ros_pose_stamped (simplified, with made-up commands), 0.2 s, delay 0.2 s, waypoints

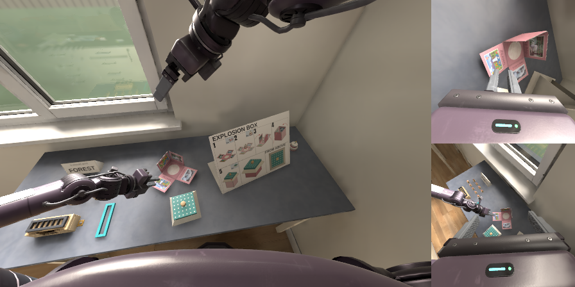R 457 95 529, 28 62 -73, 91 -41 0, 110. L 418 278 84, 47 -33 -82, 56 -60 57, 19. Base. Head 0 50. Camera 131 3 695, 64 0 -77, 0 -100 0
right_pose: {position: {x: 0.4570, y: 0.0953, z: 0.5288}, orientation: {x: -0.782, y: -0.505, z: -0.307, w: 0.198}}
right_gripper: {position: 0.1100}
left_pose: {position: {x: 0.4175, y: 0.2778, z: 0.0839}, orientation: {x: 0.880, y: 0.366, z: 0.163, w: 0.256}}
left_gripper: {position: 0.0186}
base: {forward: 0.0000, left: 0.0000, turn_left: 0.000}
head: {pan: 0.000, tilt: 0.872}

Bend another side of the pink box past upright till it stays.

right_pose: {position: {x: 0.4578, y: 0.0952, z: 0.5284}, orientation: {x: -0.782, y: -0.504, z: -0.307, w: 0.198}}
left_pose: {position: {x: 0.3934, y: 0.2898, z: 0.0543}, orientation: {x: 0.801, y: 0.482, z: 0.193, w: 0.299}}
base: {forward: 0.0000, left: -0.0004, turn_left: 0.000}
head: {pan: 0.007, tilt: 0.872}
